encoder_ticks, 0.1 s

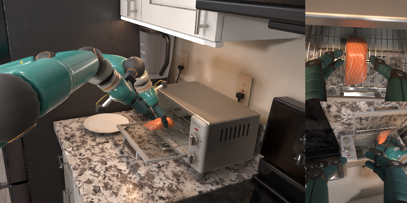R joints 151 74 -108 110 -94 56 161, 589 -149 259, 71 15 -69, -7 99 13, 40, tips 0 -29 145, 12 28 146, -12 28 146. L joints 128 26 -102 39 -75 68 -50, 736 34 127, 46 0 -89, 0 -100 0, 58, tips 0 38 145, 12 -37 147, -12 -37 147. Torso joints 430. Camera 261 -841 587, 42 83 -36, 90 -44 4
3765,2887,823,3300,979,2690,3881,40,0,-29,145,12,28,146,-12,28,146,3508,2340,885,2494,1192,2818,1482,58,0,38,145,12,-37,147,-12,-37,147,430

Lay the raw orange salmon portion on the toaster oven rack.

3765,2887,823,3300,979,2690,3881,40,0,-29,145,12,27,147,-12,27,146,3508,2340,885,2495,1192,2817,1482,67,0,42,145,12,-41,147,-12,-42,147,430
